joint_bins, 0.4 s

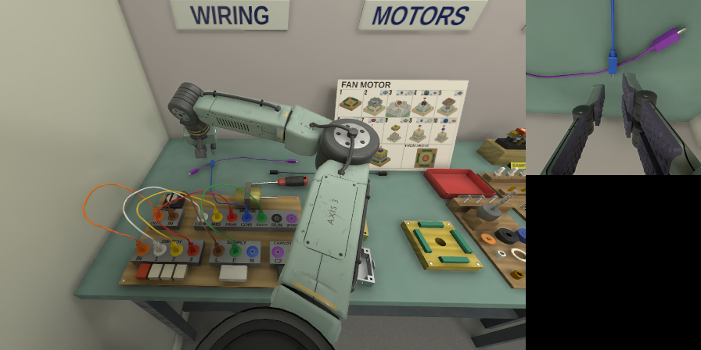R joints 29 103 -86 99 79 -80 65, 811 200 73, 45 6 -89, -13 99 0, 19. Torso joints 619. Base. Camera 239 2 503, 73 2 -69, 2 -100 0

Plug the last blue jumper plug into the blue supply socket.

128 127 126 128 127 130 129 41 128 128 128 128
